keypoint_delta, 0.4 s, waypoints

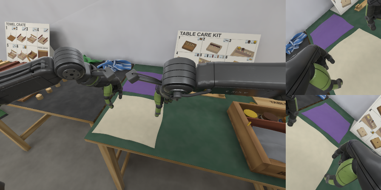R 55 325 329, -9 100 0, 13 1 99, 29, tips 15 16 124, 15 77 126, 6 44 75, -10 40 66, -22 39 60. L -108 325 369, 10 99 -5, -40 -1 -91, 29, tips 15 -16 124, 15 -77 126, 7 -44 74, -10 -40 66, -21 -39 59. Base. Camera 416, 0 63 78, 100 0 0

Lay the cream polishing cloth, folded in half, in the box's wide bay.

R473510509497500498499500506t500500500i500500499m500500500r500500500l501500500 L472510511498500498502500506t500501500i500500500m500500500r500500500l500500499 B500500500
